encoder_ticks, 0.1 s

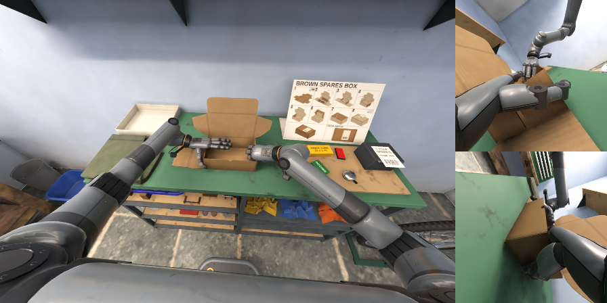R joints 19 43 -38 106 63 -37 -60, 587 -91 26, 55 13 -82, 5 98 19, 7, tips 17 35 123, 24 57 123, 6 60 124, -14 63 121. L joints 38 32 -29 59 116 -76 -82, 583 104 13, -10 -55 -83, -10 83 -54, 96, tips 99 -29 88, 34 -146 93, 6 -153 101, -22 -144 97. Torso joints 717. Base. Head 4 50. Camera 126 6 607, 64 5 -77, 7 -100 0
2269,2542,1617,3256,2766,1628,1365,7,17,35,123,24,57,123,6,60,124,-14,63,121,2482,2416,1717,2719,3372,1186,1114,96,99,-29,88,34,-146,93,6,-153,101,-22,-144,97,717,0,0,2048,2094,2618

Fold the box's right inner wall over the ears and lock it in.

2261,2543,1615,3251,2782,1647,1336,0,18,43,121,24,55,122,6,59,124,-14,60,121,2484,2414,1716,2715,3372,1186,1114,96,98,-30,88,33,-146,92,6,-152,101,-22,-144,97,717,0,0,2048,2095,2618
